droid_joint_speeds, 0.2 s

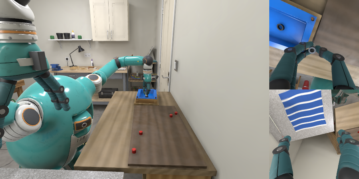R joints 50 140 1 102 -36 107 113, 300 -366 310, 0 0 -100, 0 100 0, 126, tips 0 -75 146, 12 74 147, -12 74 147. L joints 95 110 -59 113 -71 97 -34, 392 424 110, -1 3 -100, 44 -90 -3, 3, tips 0 10 144, 12 -10 145, -12 -11 146. Torso joints 418. Base. Camera 557 -568 454, -24 92 -30, 97 25 0

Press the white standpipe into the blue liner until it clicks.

[0.00, 0.00, 0.00, 0.00, 0.00, 0.00, 0.00, 0.00, 0.000, 0.000, 0.000, 0.000, 0.000, 0.000, 0.000, 0.000, 0.000, -0.23, 0.47, -0.14, -0.29, 0.03, -0.18, -0.79, 1.00, 0.000, 0.000, 0.000, 0.000, 0.000, 0.000, 0.000, 0.000, 0.000, 0.000, 0.000, 0.000, 0.00]
